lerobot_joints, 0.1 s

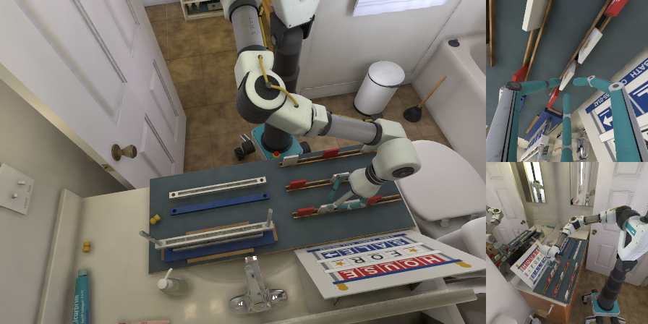R joints 73 22 -100 81 72 -89 80, 588 -147 102, -9 -29 -95, 96 -28 0, 28, tips 0 -20 199, 17 10 199, -18 10 199. Torso joints 535. Base. Camera 737 -507 945, -45 16 -88, 42 90 -5
{"j1.pos": 72.5, "j2.pos": 21.8, "j3.pos": -100.0, "j4.pos": 81.2, "j5.pos": 72.2, "j6.pos": -89.3, "j7.pos": 79.9, "grip.pos": 16, "thumb_x.pos": 0.0, "thumb_y.pos": -20.2, "thumb_z.pos": 199.2, "index_x.pos": 17.3, "index_y.pos": 10.3, "index_z.pos": 199.2, "middle_x.pos": -17.7, "middle_y.pos": 10.1, "middle_z.pos": 199.4, "t1.pos": 535.0, "forward.pos": 0.0, "left.pos": 0.0, "turn_left.pos": 0.0}

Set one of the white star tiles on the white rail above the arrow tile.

{"j1.pos": 71.8, "j2.pos": 21.3, "j3.pos": -100.3, "j4.pos": 80.1, "j5.pos": 71.8, "j6.pos": -88.6, "j7.pos": 79.6, "grip.pos": 16, "thumb_x.pos": 0.0, "thumb_y.pos": -20.4, "thumb_z.pos": 199.3, "index_x.pos": 17.5, "index_y.pos": 10.5, "index_z.pos": 199.3, "middle_x.pos": -18.1, "middle_y.pos": 10.2, "middle_z.pos": 199.4, "t1.pos": 535.0, "forward.pos": 0.1, "left.pos": 0.1, "turn_left.pos": 0.0}
